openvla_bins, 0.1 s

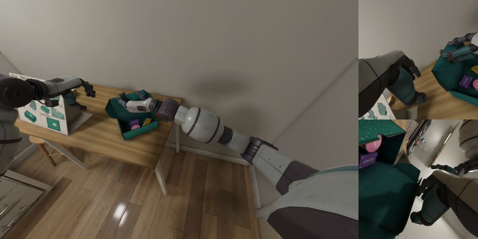R -258 -130 645, -49 -64 59, -87 35 -35, 50, tips 21 23 153, 31 94 155, 6 93 155. L -432 -90 558, -6 40 91, -17 90 -40, 50, tips 21 -22 154, 30 -93 155, 6 -93 154. Base. Head -24 46. Camera 584, 0 -70 -72

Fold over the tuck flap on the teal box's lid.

127 130 130 128 128 128 107 128 128 128 128 128 128 128 128 128 128 128 128 128 128 128 108 128 128 128 128 128 128 128 128 128 128 128 128 128 128
